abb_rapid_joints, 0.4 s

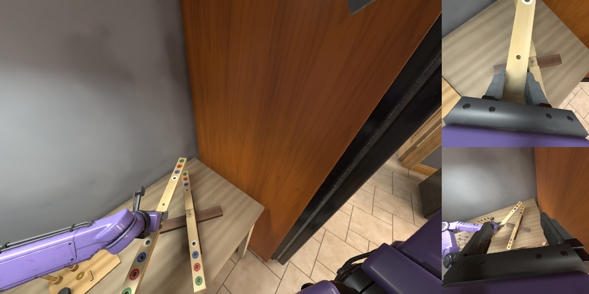R joints -20 123 -84 81 75 130 -22, 344 -275 1607, 67 42 -61, 43 -89 -15, 94. L joints 100 56 69 135 31 72 50, 456 110 1026, 54 -22 -82, -38 -93 0, 40. Torso joints 838. Base. Camera 132 -27 1565, 74 -24 -63, -31 -95 0
T_ROB_R: MoveAbsJ [-19.8,123.3,-84.2,80.9,75.2,130.0,-22.2], vmax, fine, tool0;
T_ROB_R: g_MoveTo 94.0;
T_ROB_L: MoveAbsJ [99.7,55.6,68.9,135.4,30.6,71.5,50.3], vmax, fine, tool0;
T_ROB_L: g_MoveTo 39.5;
Set_torso [838.2];
Set_base [0.0,0.0,0.0];

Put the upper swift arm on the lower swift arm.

T_ROB_R: MoveAbsJ [-19.7,123.2,-84.2,81.0,75.1,130.0,-22.2], vmax, fine, tool0;
T_ROB_L: MoveAbsJ [97.1,56.7,66.4,130.4,40.8,53.5,32.2], vmax, fine, tool0;
T_ROB_L: g_MoveTo 29.6;
